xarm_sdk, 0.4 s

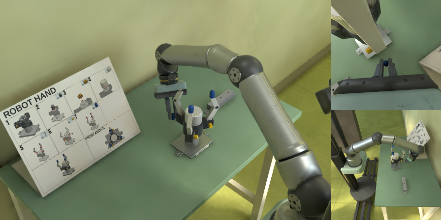R 603 -59 66, -41 26 -87, 53 85 0, 12. Base. Camera -166 775 1073, 53 -54 -65, -72 -70 0
arm.set_servo_cartesian([603.0, -59.2, 65.9, -179.8, -29.1, 147.9])
arm.set_gripper_position(93)
base.move(0.0, 0.0, 0.0)

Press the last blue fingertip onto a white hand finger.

arm.set_servo_cartesian([603.2, -116.0, 161.1, -179.6, -27.0, 135.8])
arm.set_gripper_position(0)
base.move(0.0, -0.1, 0.0)
